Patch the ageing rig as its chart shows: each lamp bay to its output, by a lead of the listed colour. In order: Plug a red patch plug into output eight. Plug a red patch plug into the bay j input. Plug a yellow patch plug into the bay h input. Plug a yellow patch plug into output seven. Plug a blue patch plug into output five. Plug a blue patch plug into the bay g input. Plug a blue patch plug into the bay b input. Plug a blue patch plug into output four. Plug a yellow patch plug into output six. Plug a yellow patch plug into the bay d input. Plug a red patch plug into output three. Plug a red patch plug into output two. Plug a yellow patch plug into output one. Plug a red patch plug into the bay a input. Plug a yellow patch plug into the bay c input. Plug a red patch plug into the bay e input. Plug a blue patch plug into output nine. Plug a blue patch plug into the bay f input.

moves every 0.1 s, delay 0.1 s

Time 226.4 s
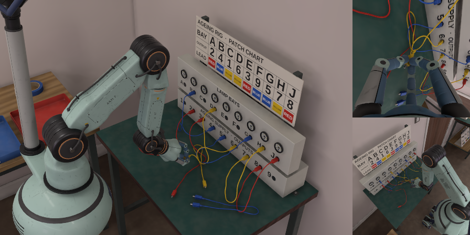C539 R511819575561569539579452462005t500486646i503501644m488507645e480688555

R471502555495508484500t499508496i498499499m507492495
R471504556497511482500t499509496
R471505555501515482500
R471507555505519484500
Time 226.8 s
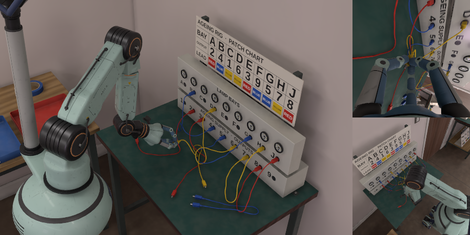C539 R500819598580555524560432458004t500486645i503501644m488507645e455697585

R473508551508522487500
R475508547511525490500
R478508541514527495500t500506497i502500501m504493497
R482508535515526499500
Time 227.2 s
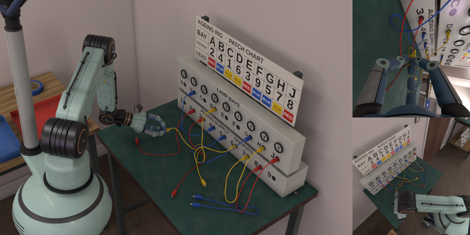C539 R489821620593536500528429436004t500486646i502501644m488507645e432713601

R485508532516526502500t500507496i501499500m506493496
R487508528515525505500t500506497m505493496
R489508526515526507500t500507496i499499499m506492495
R491508523515525509500t499508496i498499499m507492495
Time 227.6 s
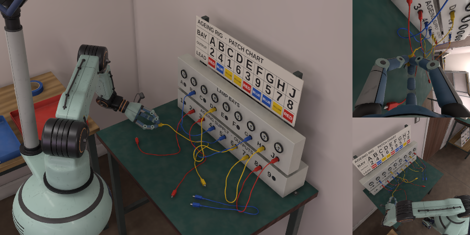C539 R482825633587541472499446416005t500486645i504501644m488507645e426725605

R493509520514524511500
R495509516513523512500t499509496
R497509512511520512500
R499510508509517512500
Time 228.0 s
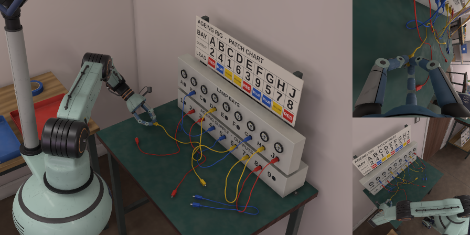C539 R478829641565560454473462412005t500486645i503501644m488507645e430734605

R500514504505512509500
R501517501503506505500t499507496i500499500m506492496
R500512501t500505497i502501501m504493497
Rt500506497i501500501m504494497
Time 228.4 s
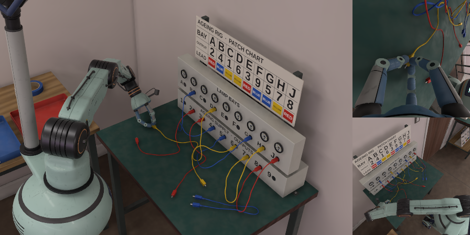C539 R477836643548572449461465415005t500486645i504501644m488507645e434741605

R501503499500500500500t500507497i499499500m506493497
Rt500508496i497498499m507493496
Rt500506497m505494496
Rt500502499i499499499m502498499
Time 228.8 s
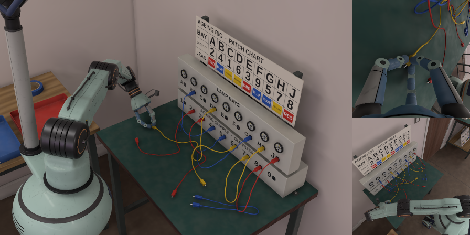C539 R476836644547572449460465415007t500486645i506502645m488507646e434742605

Rt500499500i501500500m499501500
Rt500497500i503502500m497502500
Rt500495500i505503501m496502500
Rt500496500
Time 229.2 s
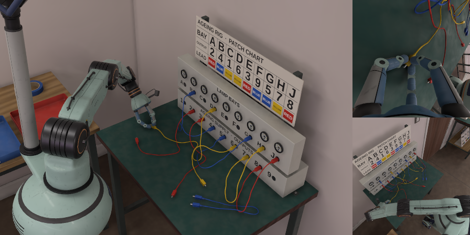C539 R477836643547572449460466415010t500484646i506503645m487508646e434742605

Ri502501500m499500500
Rt500496501
Rt500495502
hold
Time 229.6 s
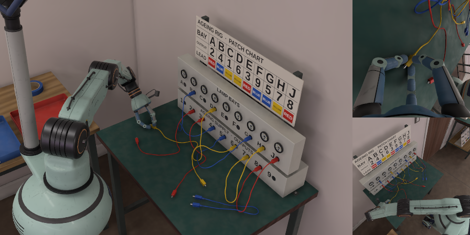C539 R477837643547572449461466415015t500482644i510505645m485509645e434742605

Rt500495502
Rt500494502
hold
R500499501t500494502
R497491504t500494502
R494482507t500495502
R492476508t500502501i506504501m499500501
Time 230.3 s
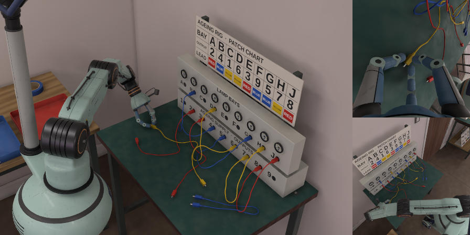C539 R476834644547572449461466415019t500477646i510505645m484509645e434741605

R492478507t500503500i507505501m499501501
R495486505m499501501
hold
Ri502501501m499500500
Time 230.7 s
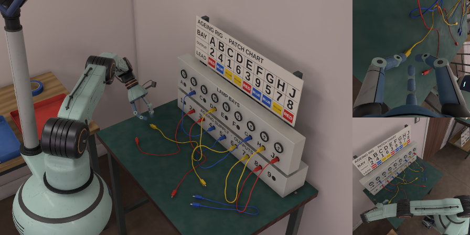C539 R473826647547572449461466415023t500479647i516509646m483510646e432736605

Rm499500500
R500499500
R500494500499495501500
R500489499497488502500
R500490498496481503500
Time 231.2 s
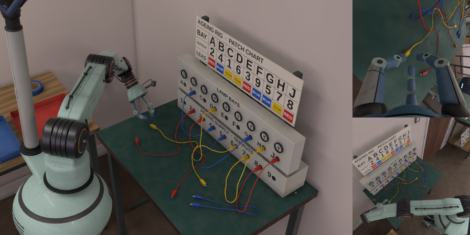C539 R473825647549572451466464413025t500479647i518510647m483510646e432734605

R500493498495475504500
R501494497494472505500
R502495496494470506500
R503495495494469508500
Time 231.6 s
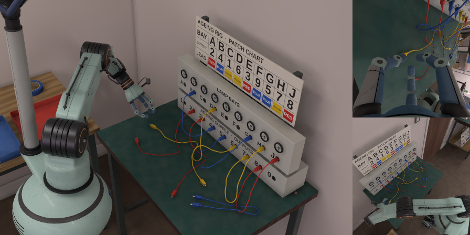C539 R474822646560572466503456410025t500479647i518510647m483510646e430720603

R504495494494469508500
R506496493495469509500
R506497493495469509500
R506498493496469509500
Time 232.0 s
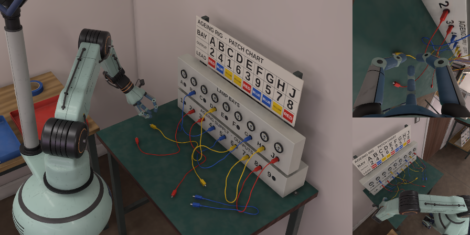C539 R476820644561578489549452427025t500479647i518510647m483510646e432704598

R507498493496470510500
R508498493497469510500
R509499493498469510500
R510500492499469510500
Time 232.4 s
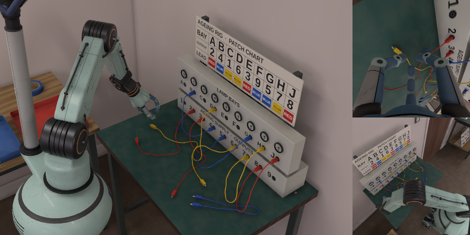C539 R479820642549586512582458461025t500479647i518510647m482510647e438692590

R510500492500469510500
R510501493501469509500
R510501493502469509500
R509502493504470509500
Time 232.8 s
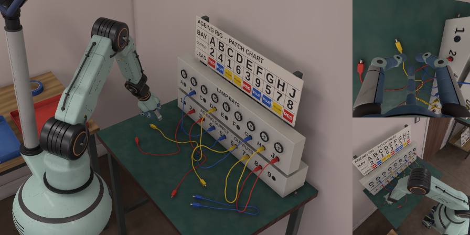C539 R482820639526592530596471505025t500479647i518510647m482510647e449686582

R509503493505469508500
R509504493506469507500
R509505494507470507500
R508505496508470506500
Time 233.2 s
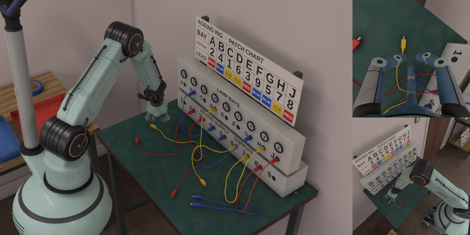C539 R485821637498590543586480546025t500479647i518510647m482510647e460687575

R507506497508471505500
R506506498509471504500
R504506499509472504500
R502506500509474503500
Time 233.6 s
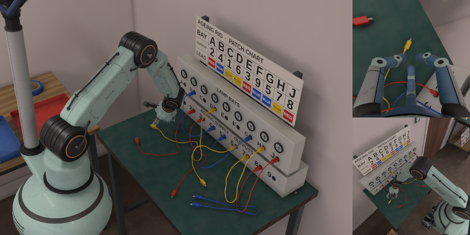C539 R486824635472584547559477577025t500479647i518510647m482510647e472696572

R500506501508476502500
R497509504507480502500
R495511506505486501500
R496508504503493500500
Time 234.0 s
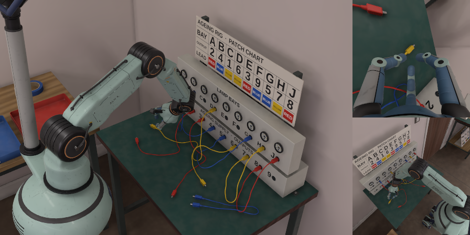C539 R485827636454577543532469589025t500479647i518510647m482510647e478706573

R498503501501498500500
hold
hold
R494511504500502500500
R488521508500503500500
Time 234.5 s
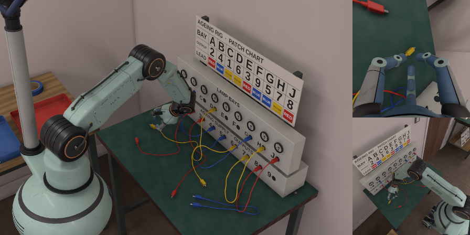C539 R485828637452577543529468590025t500479647i518510647m482510647e478709574

R486521510
R489514510500501500500
R493510507
R496508503
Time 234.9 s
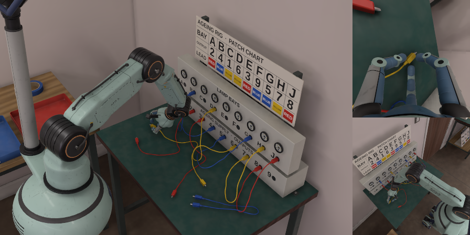C539 R479836641453577544531468589025t500479647i518510647m482510647e477715578

R498507501
R499507502t500502501i495498500m503497500
hold
Ri495498500m503497501
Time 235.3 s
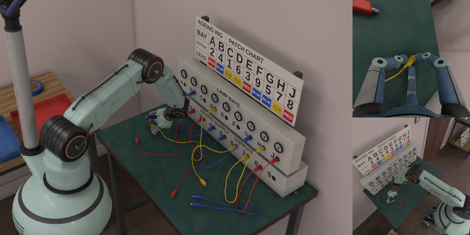C539 R479837641453577544531468589021t500483645i517509647m484511646e477715578

Rt500501502i495497500m503497501
Rt500501502i495497500m499499500
Rt500496502i495497500
Ri495497499
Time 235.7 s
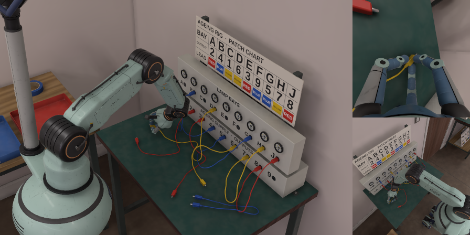C539 R479837641453577544532468589012t500486645i511506647m488509647e477716578

Rt500501500i496498498m504496499
R499507502t500505498i492496495m508494496
Rt500505499
hold
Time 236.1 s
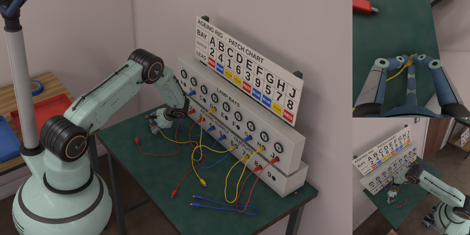C539 R479837641453576544532468589011t500486645i510505647m488508646e477716578

hold
R500503502
R500500502t500504498i491495495m508494496
R499495502t500505498i490495495m509494495
R499490501t500507497m510493495
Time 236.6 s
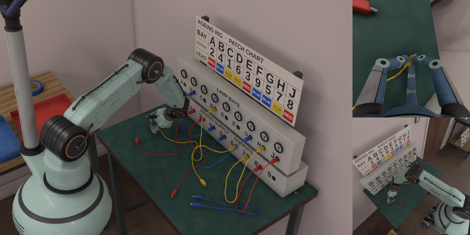C539 R479837642453577544532468589008t500486646i507504645m488508646e477715578

R500485500i498499499m509493495
R501483500t500506498i503501502m506493497
R500489500
R500496500m505492496
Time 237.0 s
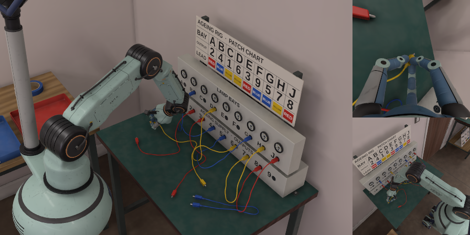C539 R479831642454577544532468589006t500486646i505503644m490508646e475711578

Rt500504498i498499499m503493497
R500500499t500503498i499500499m502494498
R500498499t500505497i497499498m503493497
R500490500498503499500t500507496i495498497m506492495
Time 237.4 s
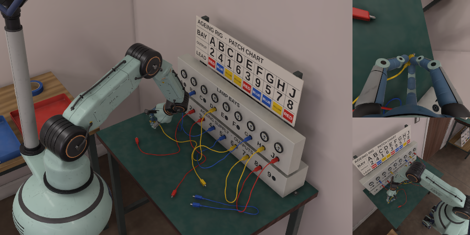C539 R478830642453577544532468589006t500485646i505502644m489508646e475710577

R499482500496506498500t500508496m507492495
R499481501493512496500t500509496i495497497m508491494
R500486502489518495500t500510495i494496496m510489493
R502490505489523493500t500512494i492495495m512488491
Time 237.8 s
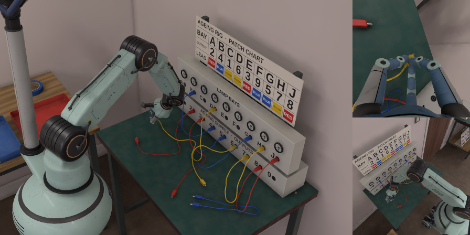C539 R479824642463582543543473587004t500486646i503502643m489507646e472701576

R504492507490526491500t500514493i491494494m514487490
R505495508492528491500t500515492i490494493m517486488
R507497510495529491500t500517490i489493491m518485486
R508499511498530490500t500517491
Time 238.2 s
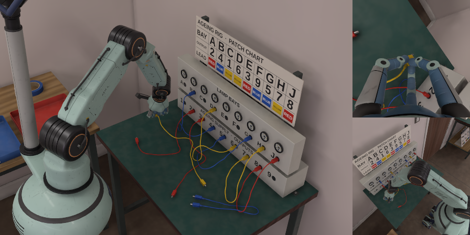C539 R482821645490591541571477567003t500486646i502501643m489507646e463692577

R508501511500529491500i489493492
R508503510502528491500
R509504511505528491500
R509505511508527492500
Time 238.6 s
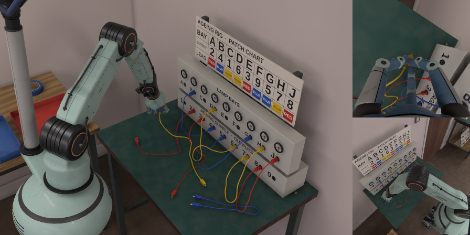C539 R486821650521589540589466531002t500486646i501501642m489507646e455691581

R509505512511526492500
R510505511514526491500
R510505510515524492500i491493492m518484486
R510505510517522492500
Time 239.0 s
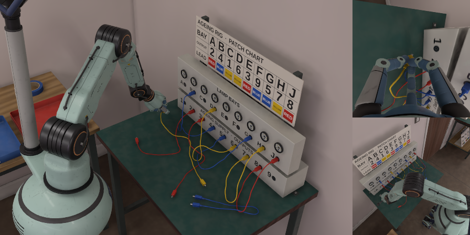C539 R492823654547578542588454488002t500486646i501501642m489507646e450696588

R510505510518521492500
R509504509519518493500
R508504507518515494500t500517490i491493493m517483486
R512502509514510496500
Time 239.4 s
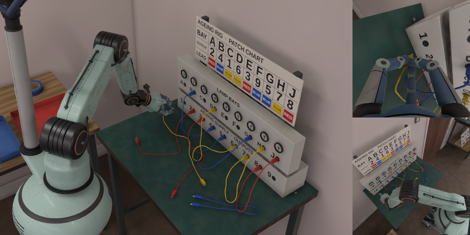C539 R496824659566561544574454452002t500486646i501500642m489507646e446705594

R517502511509507497500
R519501512t500514493i497496498m513486490
R517501512502501499500t500512493i499497499m512487491
R511500508501500500500t500513493
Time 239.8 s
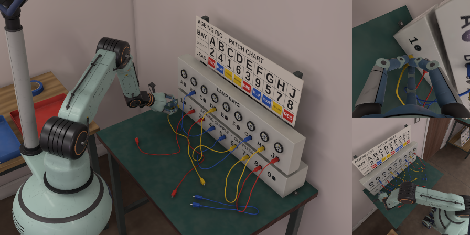C539 R504824663572553544568457440003t500486646i502500642m489507646e447713596

Rm512486491
hold
hold
hold
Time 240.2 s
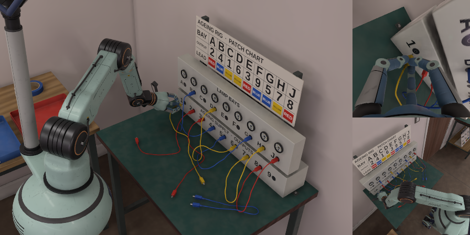C539 R506824665572553544568458440003t500486646i502500643m489507646e448714596

Ri499498500
hold
R501500500500500499500
R503499501502499497500
R503498501503499496500
R503498501
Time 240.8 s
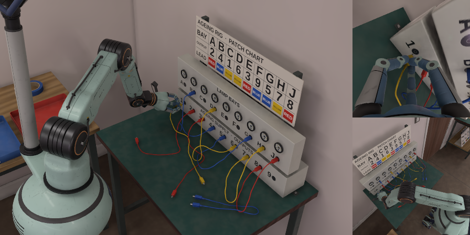C539 R506824665573551546567457440003t500486646i502500643m489507646e449715596

R503499502t499514492
R503500502
R503500502
R504500503
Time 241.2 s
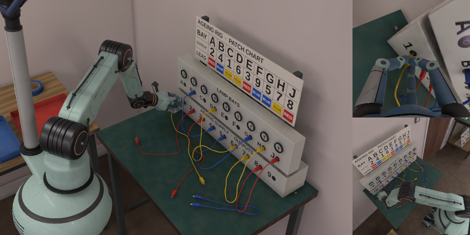C539 R507823666574549546567456439003t500486645i502500643m489507646e449716597

R505501503
R505501504t499516492i497497498m514484489
R505501504t499517490i495496496m516482487
R506501504t499518489i492495494m518482485
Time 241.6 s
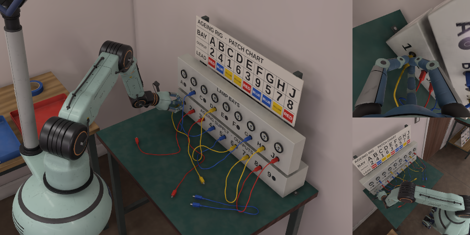C539 R509823666574549546567456439003t500487645i502500643m489507646e450716596

R506501504t499518489i493495495m518482485
R506501504t499517490
R507501505t499517491
R507502505
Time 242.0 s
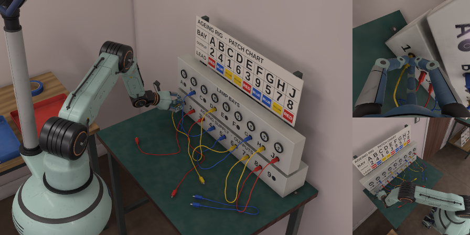C539 R509823667574549546567456440003t500487645i502500643m489506646e450717596

R506502505
R505501504t500515492i487494490m520489487
R504501503
R500501500
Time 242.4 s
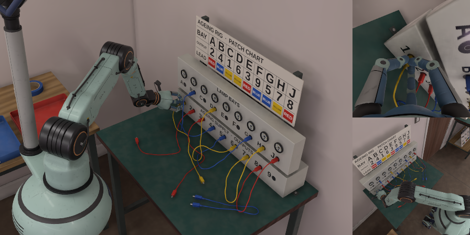C539 R510823667574549546567456439003t500486645i502500642m489507646e450717596

R498501498
R500501499t500514493i489495492m517487488
R501501501i489494492
Rt500515492i488494491m519486486
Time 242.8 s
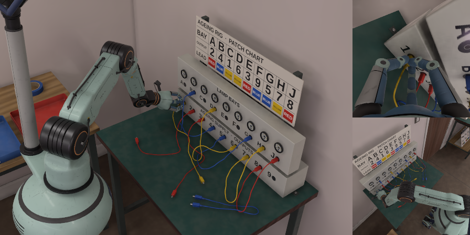C539 R510823667574548547567457439002t500487645i501500642m490508646e450717596

hold
Rm518485486
hold
Rt500509496i493496495m512491493
Rt500502499i499499499m502498499
Rt500498500i502501500m499501500
Rt500496500i503502500m497502500
Ri503502501
